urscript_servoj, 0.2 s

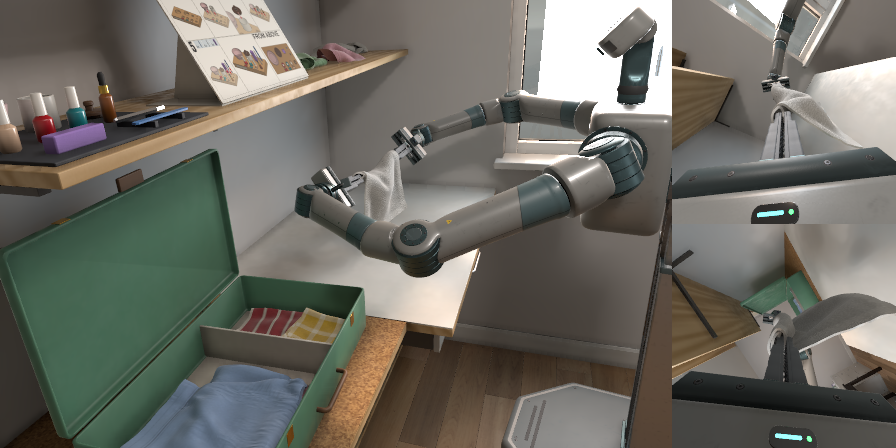R joints 90 41 -106 71 9 59 24, 726 -110 276, 3 100 -9, -63 -5 -77, 3. L joints 64 36 -52 65 143 -73 51, 732 131 274, -1 -100 -9, -63 8 -77, 3. Torso joints 685. Base. Camera 38 1424 738, 48 -79 -38, -87 -49 -7
servoj([1.5681, 0.7147, -1.8553, 1.2365, 0.1531, 1.0305, 0.4175]) # right
rq_move(249) # right
servoj([1.1178, 0.6278, -0.9006, 1.1287, 2.4913, -1.2728, 0.8833]) # left
rq_move(248) # left
set_torso([0.685])
set_base([0.000, 0.000, 0.0000])

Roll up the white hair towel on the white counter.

servoj([1.5807, 0.6777, -1.9088, 1.1732, 0.1933, 1.0710, 0.5515]) # right
rq_move(251) # right
servoj([1.1410, 0.6115, -0.9387, 1.0732, 2.5052, -1.2868, 1.0191]) # left
rq_move(252) # left
set_torso([0.687])
